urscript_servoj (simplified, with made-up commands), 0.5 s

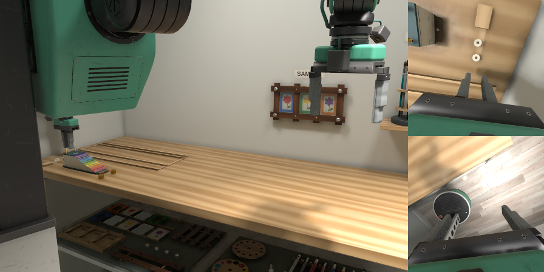R joints 0 125 -20 132 -72 53 -151, 362 -449 321, 0 0 -100, 0 -100 0, 110. L joints 55 98 -104 85 102 -41 -1, 272 752 56, 1 1 -100, -30 95 0, 23. Torso joints 820. Base. Camera -257 -757 424, 64 73 -22, 75 -66 -1
right: servoj([-0.0035, 2.1882, -0.3522, 2.2987, -1.2614, 0.9298, -2.6302])
right: rq_move(0)
left: servoj([0.9595, 1.7096, -1.8192, 1.4837, 1.7842, -0.7205, -0.0250])
left: rq_move(201)
set_torso([0.820])
set_base([0.000, 0.000, 0.0000])

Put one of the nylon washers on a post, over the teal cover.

right: servoj([-0.0052, 2.1878, -0.3505, 2.2980, -1.2613, 0.9303, -2.6298])
left: servoj([0.9144, 1.7089, -1.8746, 1.5197, 1.7795, -0.6159, -0.0055])
set_base([0.000, 0.000, -0.0001])
